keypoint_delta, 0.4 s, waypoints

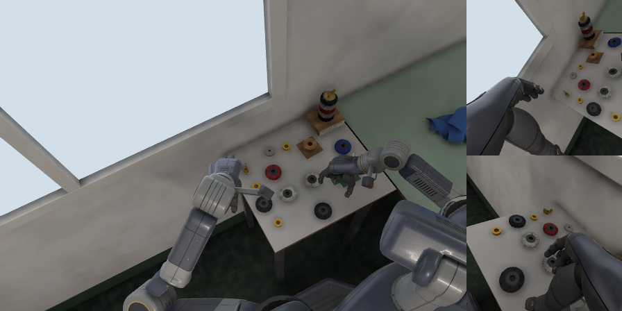R 190 1138 494, -17 95 -26, -84 0 55, 50, tips 15 2 125, 15 90 125, 6 43 74, -10 40 66, -21 39 59. L -94 908 407, 0 100 0, -7 0 -100, 96, tips 15 12 123, 21 -106 124, 4 -106 125, -13 -107 122, -28 -104 102. Base. Camera 1247, -10 87 48, 99 11 0

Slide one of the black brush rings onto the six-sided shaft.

R484562483481480459472480462t500500500i500501500m500500500r500500500l500500500 L500500500 B500500500
